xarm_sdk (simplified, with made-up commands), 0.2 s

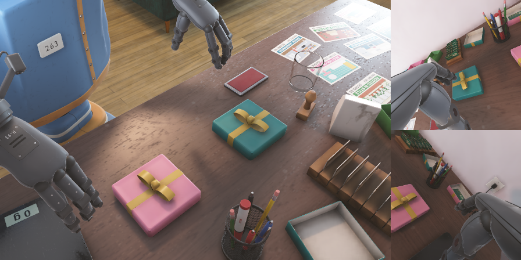R 485 -340 177, 0 0 -100, 100 0 0, 96, tips 17 -13 122, 29 106 124, 6 107 125, -18 107 121. L 492 80 184, 0 0 -100, -100 0 0, 96, tips 17 13 122, 29 -106 124, 6 -107 125, -18 -107 121. Camera 789 -488 617, -31 60 -73, 87 49 3
right.set_servo_cartesian([484.8, -340.1, 177.3, -179.9, 0.0, 90.0])
right.set_gripper_position(850)
right.move_thumb(16.8, -12.7, 121.9)
right.move_index(29.1, 105.9, 123.5)
right.move_middle(5.6, 107.0, 124.6)
right.move_ring(-18.0, 106.8, 121.1)
left.set_servo_cartesian([491.6, 80.0, 184.0, 180.0, 0.0, -89.9])
left.set_gripper_position(850)
left.move_thumb(16.8, 12.6, 122.0)
left.move_index(29.1, -105.9, 123.5)
left.move_middle(5.6, -106.9, 124.6)
left.move_ring(-18.0, -107.0, 121.0)

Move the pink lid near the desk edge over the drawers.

right.set_servo_cartesian([485.0, -340.4, 176.7, -179.9, 0.0, 90.0])
left.set_servo_cartesian([491.7, 79.6, 183.8, 180.0, 0.0, -89.9])
left.move_middle(5.6, -104.9, 124.6)
